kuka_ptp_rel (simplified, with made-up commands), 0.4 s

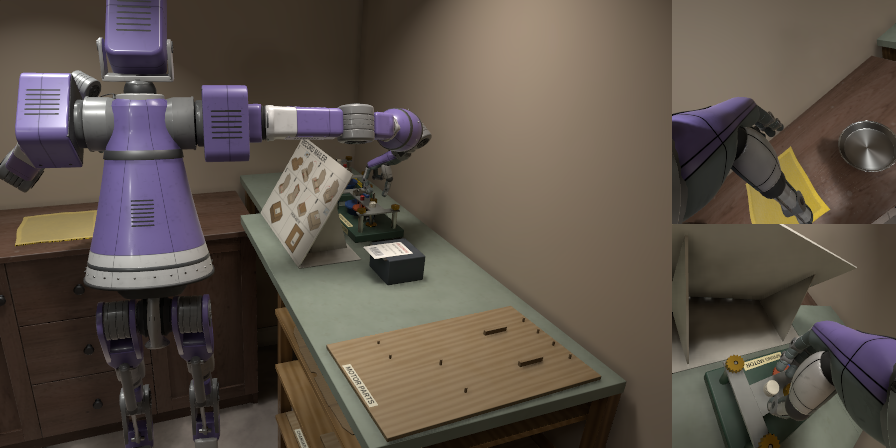R joints 92 96 -100 50 143 -81 -103, 246 -647 151, 0 0 -100, 69 73 0, 35, tips 15 22 124, 24 72 125, 7 72 125, -10 40 65. L joints 59 31 -26 116 34 -108 36, 496 175 246, 0 0 -100, -100 0 0, 96, tips 15 12 123, 21 -106 124, 4 -106 125, -13 -107 122. Torso joints 515. Base. Camera -1297 -151 725, 89 -21 -39, -22 -98 4

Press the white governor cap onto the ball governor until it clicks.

R: PTP_REL {A1 -1.10, A2 15.65, A3 9.99, A4 12.20, A5 -5.75, A6 4.29, A7 18.32}
R: GRIP(50.3)
R: SET_thumb({thumb_x -0.2, thumb_y -2.2, thumb_z 0.3})
R: SET_index({index_x 0.1, index_y 1.8, index_z 0.2})
R: SET_middle({middle_x -0.2, middle_y 2.4, middle_z 0.0})
L: PTP_REL {A1 0.08, A2 -0.07, A3 -0.08, A4 -0.30, A5 -0.05, A6 0.14, A7 -0.10}
